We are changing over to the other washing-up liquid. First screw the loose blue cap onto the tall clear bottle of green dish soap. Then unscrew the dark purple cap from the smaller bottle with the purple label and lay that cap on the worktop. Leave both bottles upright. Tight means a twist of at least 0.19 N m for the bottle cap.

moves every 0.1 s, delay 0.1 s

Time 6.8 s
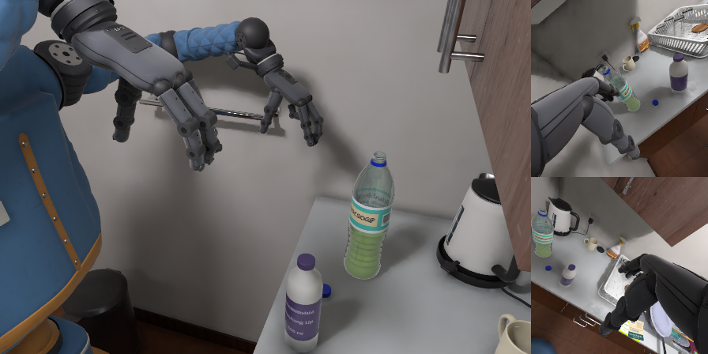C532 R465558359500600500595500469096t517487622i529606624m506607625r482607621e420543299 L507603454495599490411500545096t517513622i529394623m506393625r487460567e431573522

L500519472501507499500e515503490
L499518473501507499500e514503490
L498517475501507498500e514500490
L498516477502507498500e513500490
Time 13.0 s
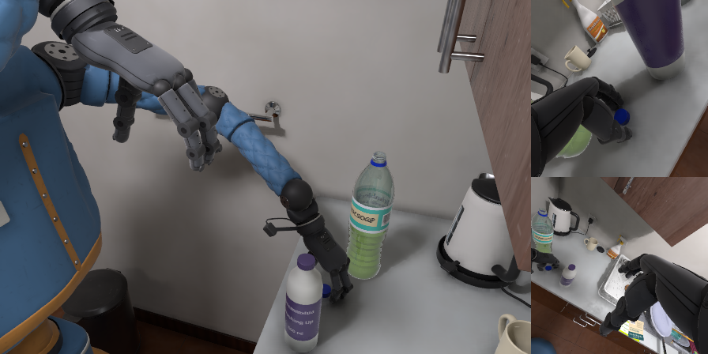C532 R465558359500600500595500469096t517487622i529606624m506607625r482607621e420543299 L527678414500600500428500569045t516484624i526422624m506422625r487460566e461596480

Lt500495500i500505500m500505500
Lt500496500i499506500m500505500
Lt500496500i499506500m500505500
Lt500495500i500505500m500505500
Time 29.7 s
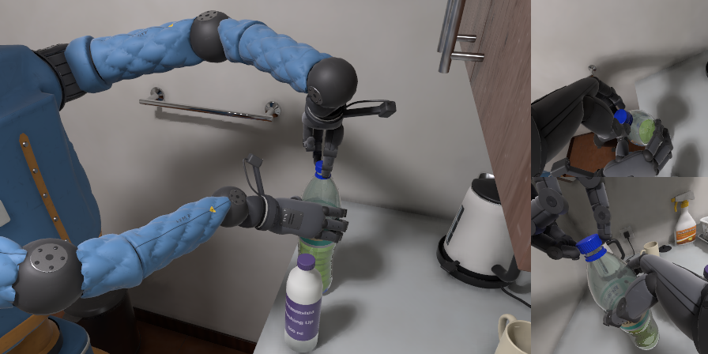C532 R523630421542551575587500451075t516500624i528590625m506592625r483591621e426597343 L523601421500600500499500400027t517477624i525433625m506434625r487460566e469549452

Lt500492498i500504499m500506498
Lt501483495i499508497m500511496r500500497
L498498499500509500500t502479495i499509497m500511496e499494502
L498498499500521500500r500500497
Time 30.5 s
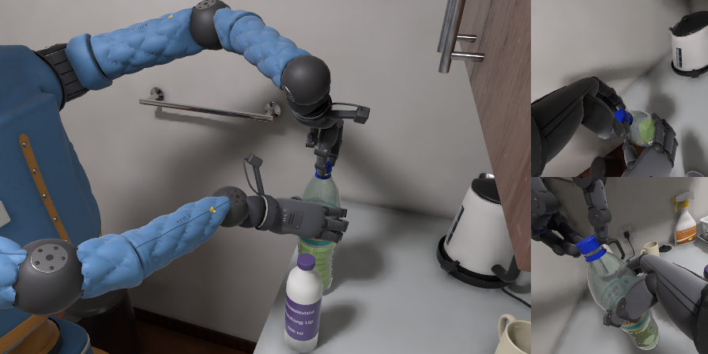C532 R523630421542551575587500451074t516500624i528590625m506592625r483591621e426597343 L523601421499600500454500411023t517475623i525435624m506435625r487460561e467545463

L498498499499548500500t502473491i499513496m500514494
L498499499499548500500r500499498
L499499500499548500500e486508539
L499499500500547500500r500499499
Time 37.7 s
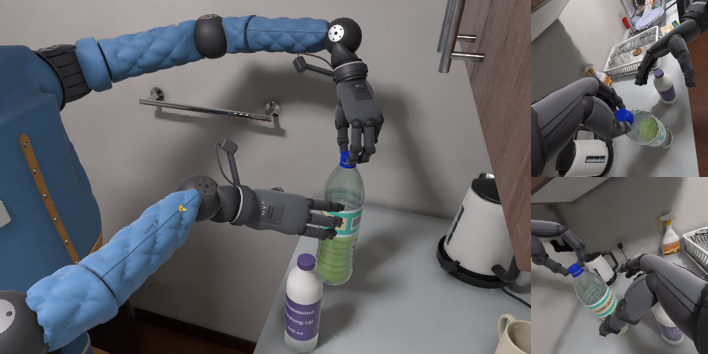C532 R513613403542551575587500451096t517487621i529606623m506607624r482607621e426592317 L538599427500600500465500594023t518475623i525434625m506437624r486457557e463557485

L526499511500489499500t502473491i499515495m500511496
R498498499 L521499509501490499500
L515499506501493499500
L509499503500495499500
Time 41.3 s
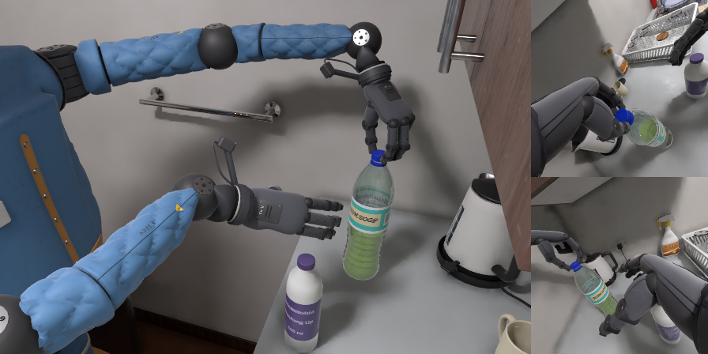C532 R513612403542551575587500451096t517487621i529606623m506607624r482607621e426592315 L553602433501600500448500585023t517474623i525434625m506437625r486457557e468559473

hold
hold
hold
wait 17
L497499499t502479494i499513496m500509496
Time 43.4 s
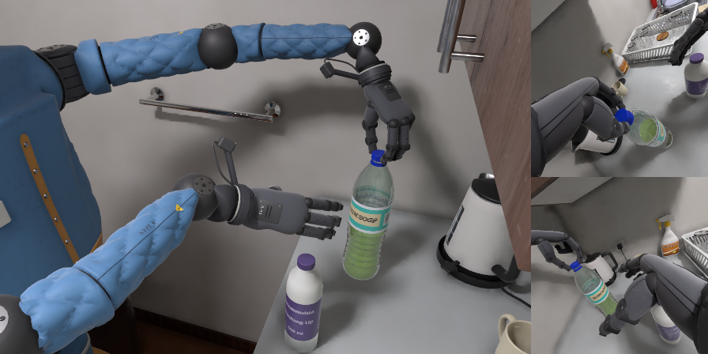C532 R513612403542551575587500451096t517487621i529606623m506607624r482607621e426592315 L553602433501600500448500585022t517474623i525434625m506437625r486457557e468559473

Lt501492499i500505499m500504499
Lt500501500i500499500m500499500
Lt500501500
Lt500501500i500498500m500498500
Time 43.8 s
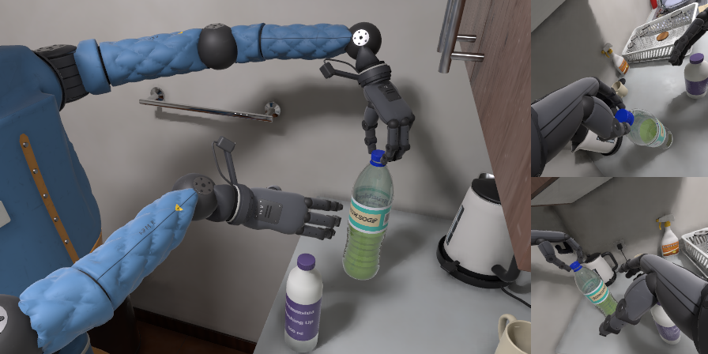C532 R512612403542551575587500451096t517487621i529606623m506607624r482607621e426592315 L553602432501600500448500585025t517476624i525433625m506436625r486457557e468559472

Lt500501500i500498500m500498500
Lt500504500i500495500m500494500r500500501
Lt500509500i501489500m500488500r500501505
Lt500507500i501492500r500503507
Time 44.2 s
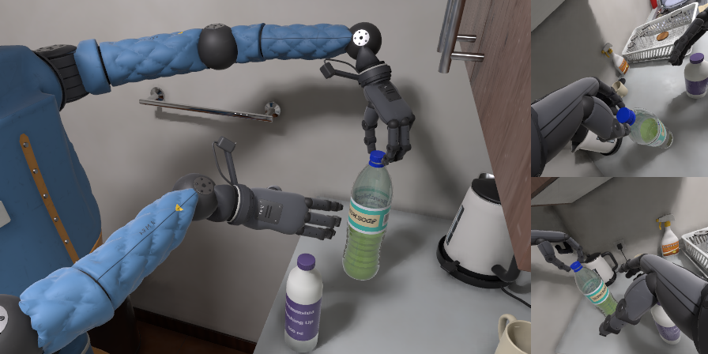C532 R513612403542551575587500451096t517487621i529606623m506607624r482607621e426592315 L553602433501600500448500585030t517478624i526430625m506432625r486457557e468559472

Lr500502507
Lm500498499
Lr500500503
R499499498 L497497499
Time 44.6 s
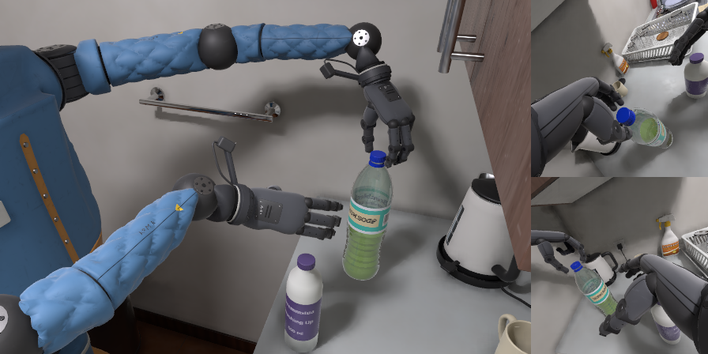C532 R512612403542551575587500451096t517487621i529606623m506607624r482607621e426592315 L553602433501600500448500585046t517485624i526422625m506422625r487459565e468559472

R501502493500499500500 L497493499
R505507486501498500500 L496489499t500499500
R508514475501496500500 L494484495500501500500
R509520466501494499500e493503480 L490482490500504500500
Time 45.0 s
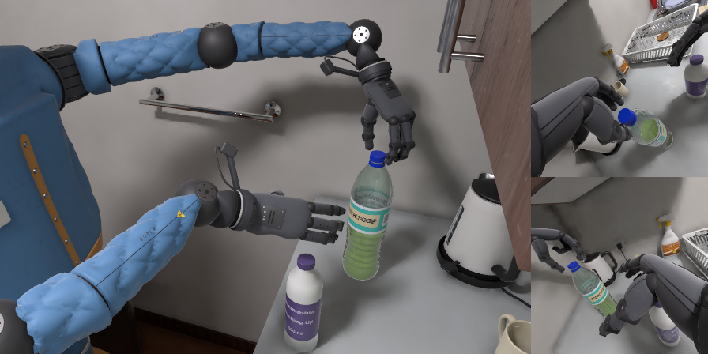C532 R514614400541551576588500453096t517487621i529606623m506607624r482607621e425592313 L552600433501600500448500585046t517485624i526422625m506422624r487459566e468558472

R503525460501494499500e489504474 L483489481500508500500
R494527458502493499500e486507470 L476500473500512500500
R488529458502492499500 L471508468500515500500
R485529458501493500500 L470511466500517500500e501503498
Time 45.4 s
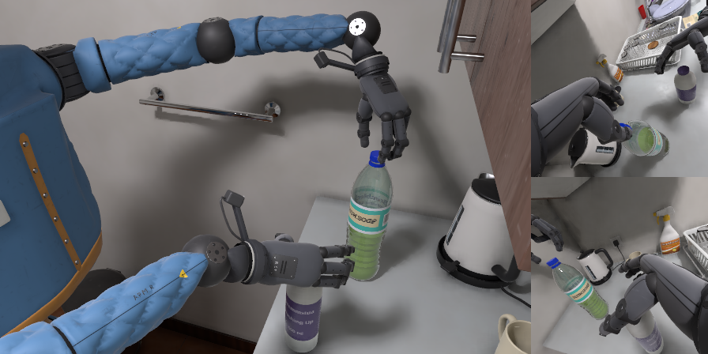C532 R515625384534549580592500461096t517487621i529606623m506607624r482607621e420595301 L546596425501600500458500591046t517484624i526422625m506422624r487459566e467557474

R484528460501493500500 L470512464500517500500
R485526462502493499500 L469512463500517500500
R488520470501495499500 L469513464500517501500
R492512480500497500500 L470512465500517501500
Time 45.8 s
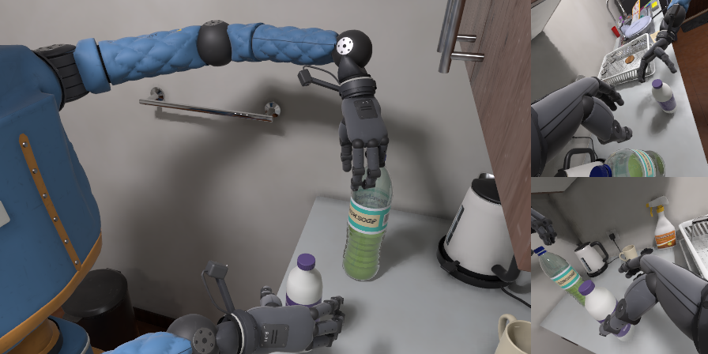C532 R509638366525547585596500472096t517487621i529606623m506607624r482607621e412597289 L533602409501600500483500598046t517484624i526422625m506422624r487459566e467559474

R495505491500498500500 L470513465500517500500
L470513465499516500500e506506481
L472513467499515500500
R499499500 L474514470500514500500
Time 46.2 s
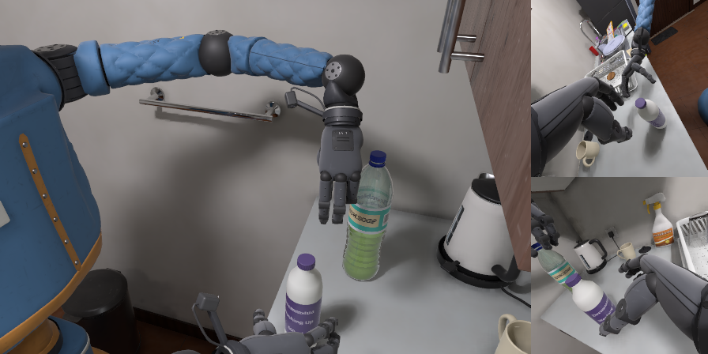C532 R507642361522547586597499475096t517487621i529606623m506607624r482607621e410597286 L521608394501600500509500600046t517484624i526422625m506422624r487459566e469562468

L481519479500510500500
L489521488500506500500
L494517495
L497511499
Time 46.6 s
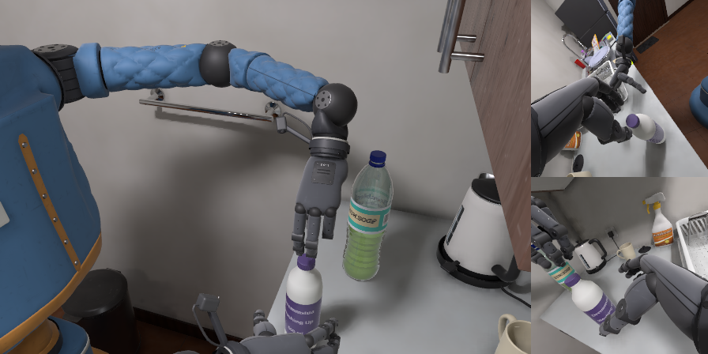C532 R507642361522547585597500475096t517487621i529606623m506607624r482607621e410597286 L513617384501600500524499597046t517484624i526422625m506422624r487459566e470566463

L498505500
hold
hold
hold
hold
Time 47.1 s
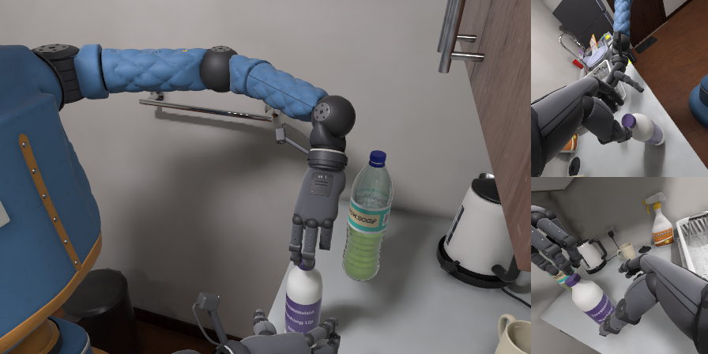C532 R507642361522547585597500475096t517487621i529606623m506607624r482607621e410597286 L512620383501600500525500597046t517484624i526422625m506422624r487459566e470568462

hold
R499499501 L499499501
R499499502
L499499501
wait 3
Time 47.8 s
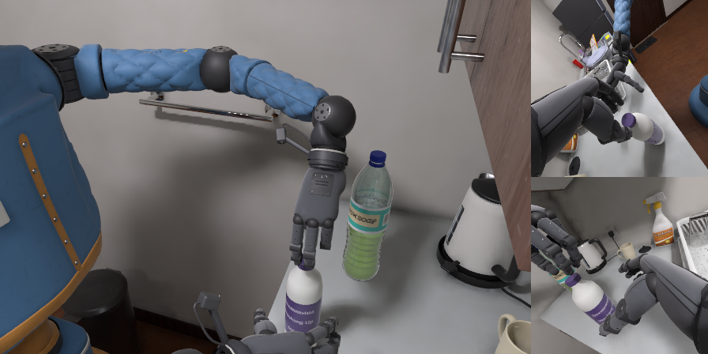C532 R507642361522547585597500475096t517487621i529606623m506607624r482607621e411597287 L513620384501600500525500597046t517484624i526422625m506422624r487459566e470568462

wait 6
R500501506t499505502i500495502m500495500r500496500 L498502501t500499500i500501500
R502503514 L498506501t500493499i500503499m500503499r500500499
R504505524r500497500 L499511501t500498500i500502500m500502500r500501500
R506507529 L499513501t500495500i500503500m500502500e501505495
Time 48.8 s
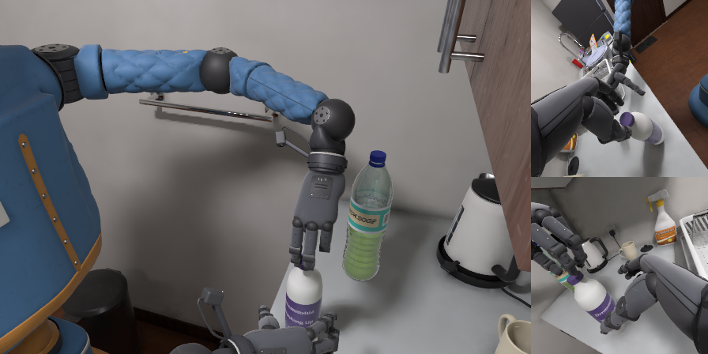C532 R508643365522547585597499475096t517490623i529602625m506603624r482603621e412598289 L513623384501600500525500597041t517481623i526424624m506424624r487459566e470569463

R506508531 L498511500t500502500i500501500r500500501
R506508530 L499506500
R504506524 L498503500
R502503517 Lt500501500
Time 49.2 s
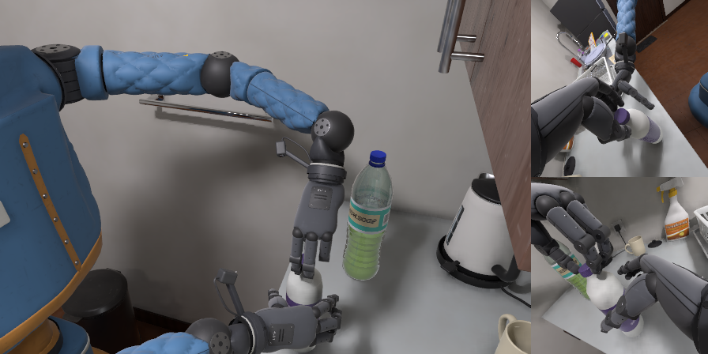C532 R512647379522547586597500475094t516492623i529602625m506603624r482603621e416604300 L513627384501600500525500597040t517482623i526425624m506425624r487460567e470571462

R500501508
R499499502
hold
hold
hold
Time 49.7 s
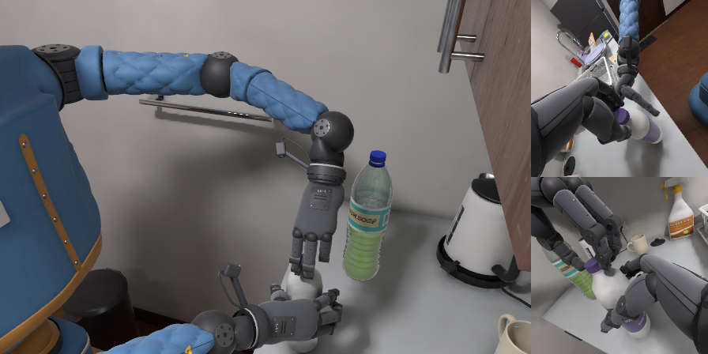C532 R512648382522547585597499475094t516492623i529602625m506603624r482603621e417605305 L513628384501600500525500597041t517482623i526425624m506425624r487460567e470571462

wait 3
Rt500505500i500495500m500494500r500496500 Lt500495500i500504500m500504500
hold
Rt500505500m500494500r500496500 Li500504500m500504500
Rt500505500i500497500m500494501r500496500 Lt500496500i500504500m500504500
Rt500505500i500496500m500494500r500496500 Li500504500m500504500
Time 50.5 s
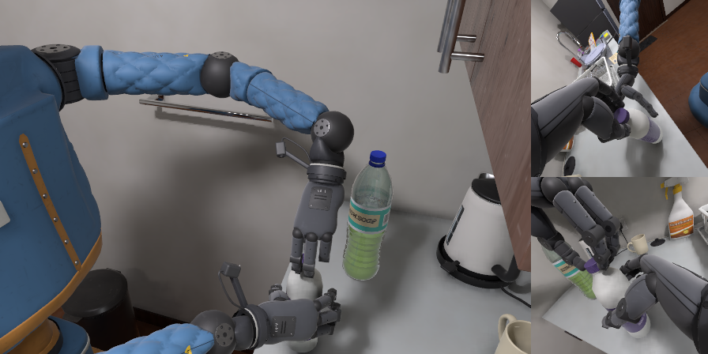C532 R512648382522547585597500475083t517497624i528596625m506597624r483599621e417605305 L513628384501600500525500597033t517478623i526429624m506429624r487460567e470571462

Rt500505500i500496500m500495500r500496500 Lt500496500i500504500m500504500
Rt500505500i500496500m500495500r500496500 Lt500496500i500498500m500504500
Rt500505500i500496500m500495500r500496500 Li500501500m500501500
Rt500505500i500496500m500495500r500496500 Lt501486497i499507499m500506498r500500497
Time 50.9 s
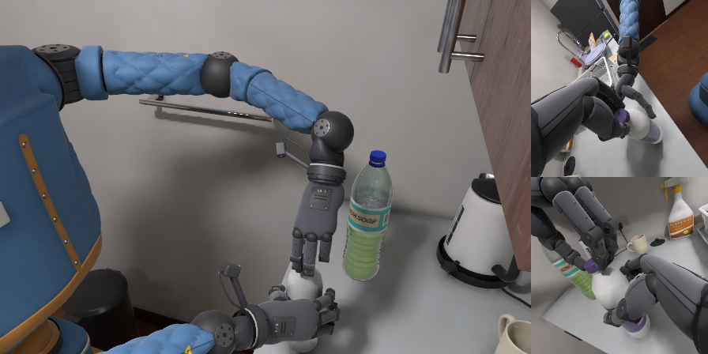C532 R512648382522547585597500475071t517503624i528592625m506590625r483593621e417605305 L513627384501600500525500597027t517475624i526431625m506432625r487460567e470571462

Rt500505500i500496500m500495500r500496500 Lt502482495i499510498m500509497
Rt500504500i500496500m500495500r500496500 Lt501486496i499508498m500508497r500500497
Rt500499500i500496500m500499500r500496500 Lt501484495i499509497m500508496r500500497
Rt500499500i500496500r500495500 Lm500509497r500500497
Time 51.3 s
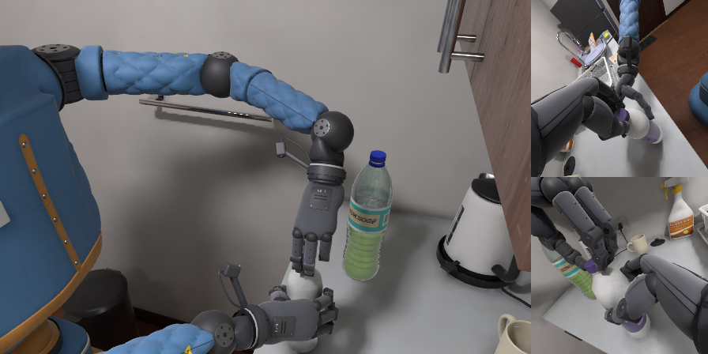C532 R512648382522547585597499475062t517507624i527586625m506584625r484588621e417605305 L513627384501600500525500597024t517473623i525432625m506432624r487460564e470571462

Ri500496500r500495500 Lt502483495r500500497
Rt500505500i500499500m500498500r501494500 Lr500500497
Rt501517499i500494499m500495499 Lt502482495i499509498m500509497
Rt501527497i499488499m500492499 Lt502482494m500509496r500499497
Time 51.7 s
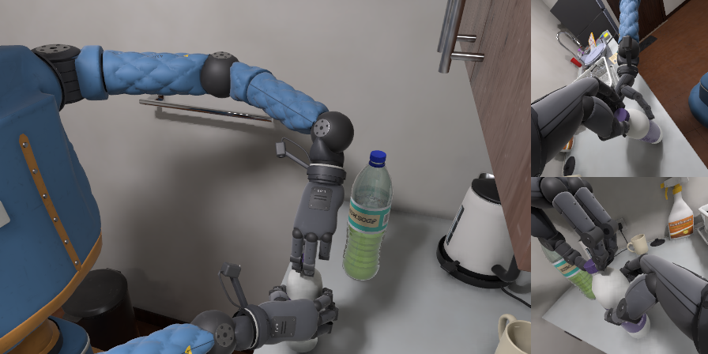C532 R513648382522547585597500475062t517506624i527584625m506584625r484582621e417605305 L513628384501600500525500597024t517473623i525432624m506433624r487460560e470571462

Rt502528496i499485498m500491498 Lt502481494i499510498
Rt502529495i499483498m500489498r500496499 Lm500510496
Lt502481494i499511497r500499499
Rr500496499 L498498500500498500500t502480494
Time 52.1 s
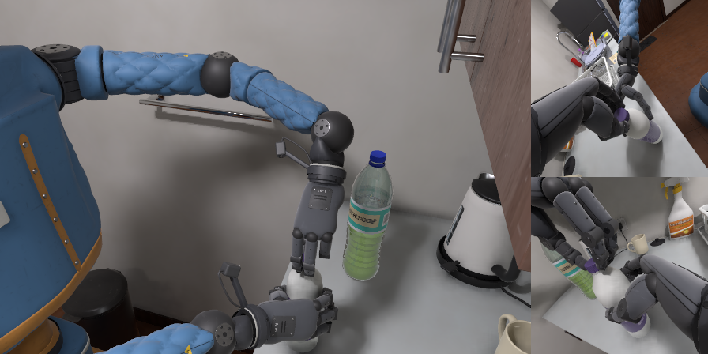C532 R512648382522547585597500475058t517509623i527584625m506584624r484580621e417605305 L513628384501600500525500597023t517472623i525432625m506433624r487459557e470571462

L498498500500493500500t502480493r500499499
L498498500500488500500t502479493i499511497m500511496
L498498500500486500500
L499498500500484500500t504477492i499512496m500512495
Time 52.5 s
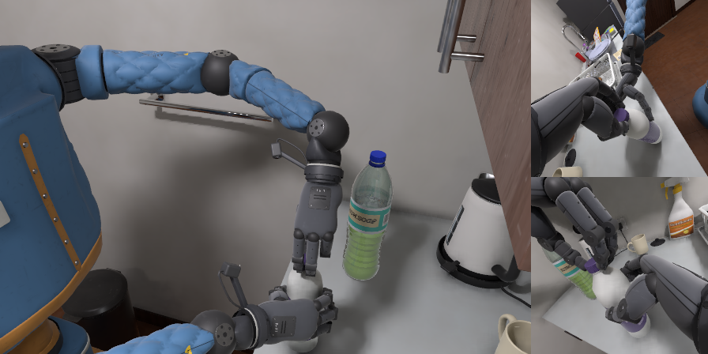C532 R512648382522547585597500475058t516509623i527583625m506584624r485579621e417605305 L513628384500600500515500599023t516472623i525433624m506433624r486457556e470571465

L499498500500480500500
L499498500501476499500i499511497m500513495e497484511
R498498499 L500498500501472499500t508477492e498475506
L500498500500471499500
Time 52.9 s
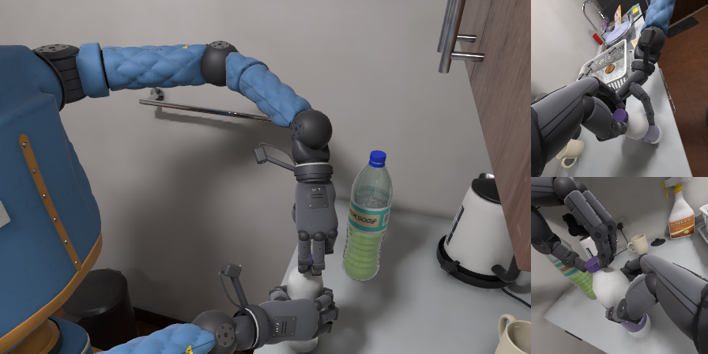C532 R513648382522547586597500475058t516510623i527584625m506584625r484579621e417605305 L512628384500600501486499599022t511472622i525434624m506432624r486457556e469566471

L500498501500471500500t511477492e498473497
L500498501500472500500e498477495
L499498500500472500500e500493496
L498499500501470500500t503477492i499513496e502506496
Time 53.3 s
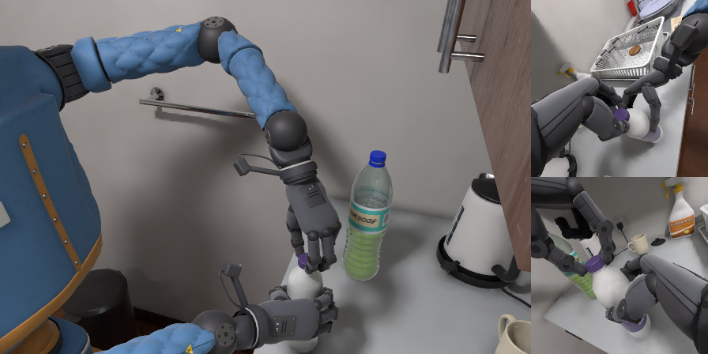C532 R512648382522547586597500475058t516510623i527584625m506584625r485579621e417605305 L513627384500600500446500584023t518472623i525432624m506433624r486457556e468555471

L499499500500466500500
L499498500500464499500
L499498500501459499500t501478493m500511496
L499499499500453500500
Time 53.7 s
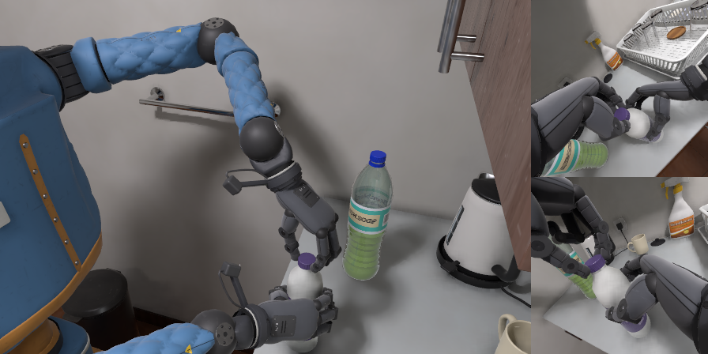C532 R512648382522547585597500475058t516510623i527584625m506584625r485579620e417605305 L513627384500600500412500548023t519472623i525432624m506434624r486457556e469556468

L499499499500451500500e505501458
L499498500501451500500
L498498501501451500500
L498499501501451500500e499509455
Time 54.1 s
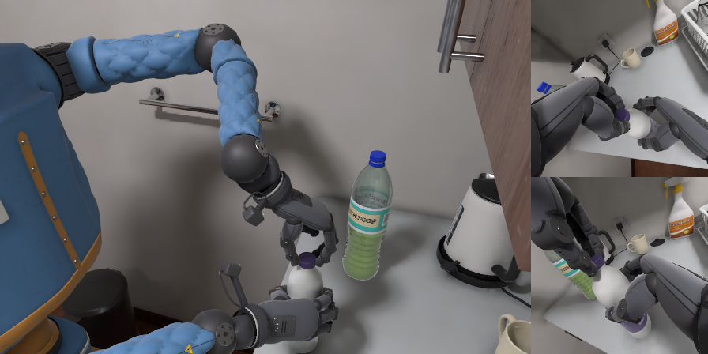C532 R513648382522547585597500475058t517510623i527584625m506584625r485579620e417604305 L513627384499600500403499478023t518473623i525433624m506434624r486457556e470556452

L498499501501457499500
L498499501501467499500t502476492i499512497m500510496
L498499501501480500500
hold
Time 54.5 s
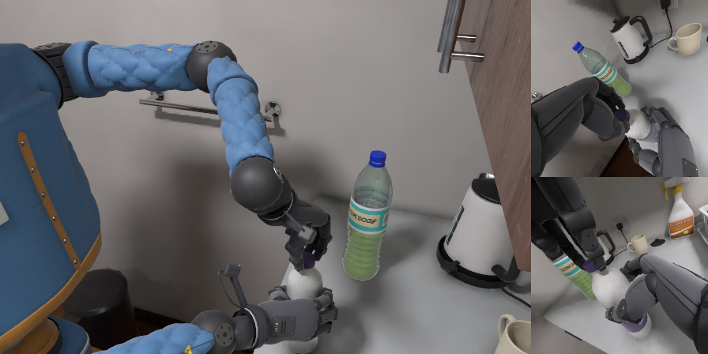C532 R512648382522547585597499475058t516509623i527583625m506584625r485579620e417605305 L513627384500600500435499424023t518473623i525433624m506434624r486457556e469560436

Rt503529496m500489498r500497500
hold
Lt502480493i499510497m500509496
L499499501500502500500t501491498i500504499m500504499
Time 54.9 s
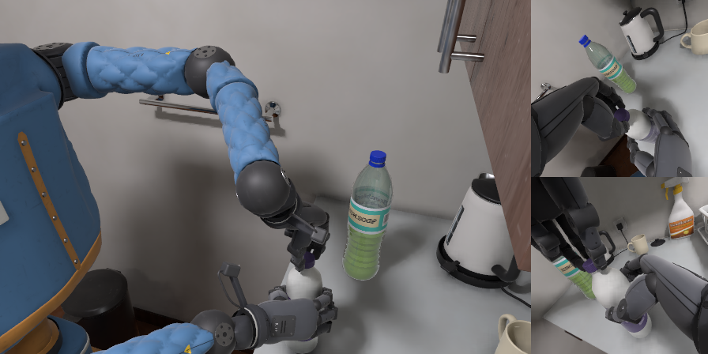C532 R512648382522547585597499475058t516509623i527583625m506583624r485579620e417605305 L512627384499600500441500419023t517472623i525433624m506434624r486457556e469561434

L499499501500504500500t500501500i500499500m500499500
L499499501500505500500t500501500
L499499502500507500500t500501500i500498500m500498500
L499499501500516500500t500501500i500498500m500498500
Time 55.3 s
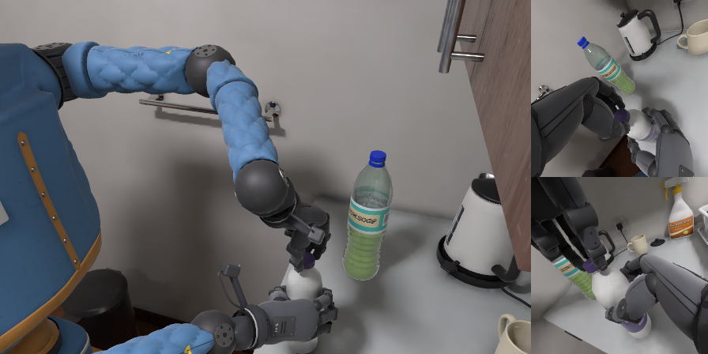C532 R512648382522547585597499475058t517509623i527583625m506583624r485579620e417605305 L513627384499600500438500422027t517475623i525431624m506433624r486457556e469561435

Re501499501 L499499501500527500500t499504500i500496500m500495500r500500501e503491521
L499498501500540500500t499507500i501494500m500493500r500501505
L499498501499550500500t499508500r500503506e502491543
L499498501499555500500t500504500r500502507
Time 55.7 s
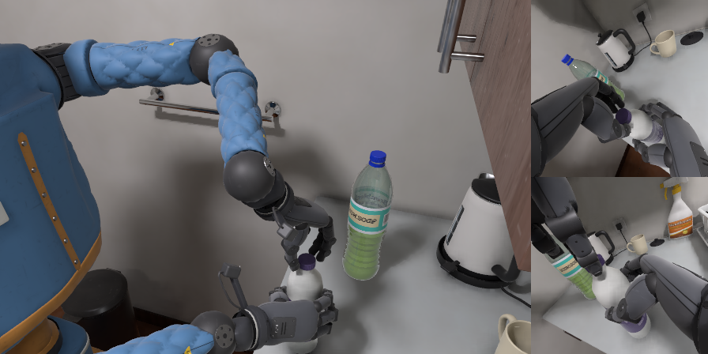C532 R512648381522547585597500475058t517509624i527583625m506583624r485579621e417605305 L513627384499600501412500452036t517480623i526427624m506428624r487458558e470557445

L498499500499556500500t500501500r500501505e497498547
L498498499499551500500t500499500r500500504
L498498500499544500500e496500527
L499498500499540500500
